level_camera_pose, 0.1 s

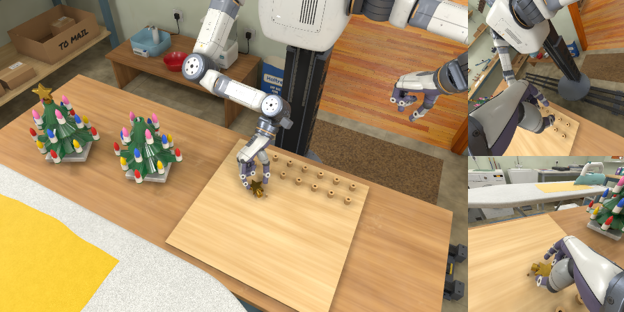R 66 801 615, 19 83 -52, -94 0 -35, 24, tips 15 20 125, 15 74 126, 7 44 74, -10 41 66, -22 39 60. L 415 540 627, 0 100 0, 42 0 -91, 10, tips 15 -29 124, 15 -65 125, 6 -43 74, -10 -40 66, -22 -39 60. Base. Camera 843, 0 74 67, 100 0 0
R516700404519583448406500465024t500500500i500500500m500500500r500500500l500500500 L604635407500600500542500409010t500500500i500500500m500500500r500500500l500500500 B500500500

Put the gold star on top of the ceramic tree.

R516702404t500501500i500501500 Li500501500l500499500
